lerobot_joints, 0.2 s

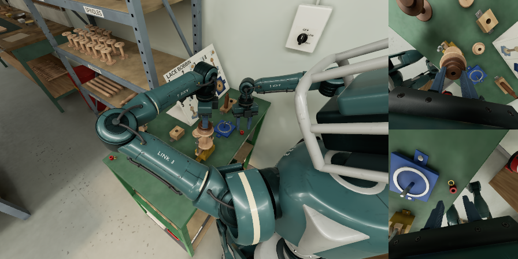R joints 100 6 -112 73 -60 80 -116, 457 6 58, -25 2 -97, -9 -100 0, 42. L joints 129 52 -111 114 -65 89 133, 390 214 212, 0 -1 -100, 96 -26 1, 32. Torso joints 364. Base. Camera -86 329 711, 66 -10 -74, -19 -98 -4
{"right_j1.pos": 100.2, "right_j2.pos": 6.5, "right_j3.pos": -111.5, "right_j4.pos": 72.8, "right_j5.pos": -60.0, "right_j6.pos": 80.3, "right_j7.pos": -115.6, "right_grip.pos": 38, "left_j1.pos": 128.7, "left_j2.pos": 51.8, "left_j3.pos": -111.3, "left_j4.pos": 114.4, "left_j5.pos": -64.8, "left_j6.pos": 89.4, "left_j7.pos": 132.7, "left_grip.pos": 29, "t1.pos": 363.5, "forward.pos": 0.0, "left.pos": 0.0, "turn_left.pos": 0.0}

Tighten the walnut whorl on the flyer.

{"right_j1.pos": 100.2, "right_j2.pos": 6.5, "right_j3.pos": -111.5, "right_j4.pos": 72.7, "right_j5.pos": -60.0, "right_j6.pos": 80.2, "right_j7.pos": -115.6, "right_grip.pos": 38, "left_j1.pos": 126.3, "left_j2.pos": 52.3, "left_j3.pos": -108.6, "left_j4.pos": 114.5, "left_j5.pos": -66.0, "left_j6.pos": 90.6, "left_j7.pos": 104.7, "left_grip.pos": 20, "t1.pos": 364.0, "forward.pos": 0.0, "left.pos": -0.1, "turn_left.pos": 0.0}
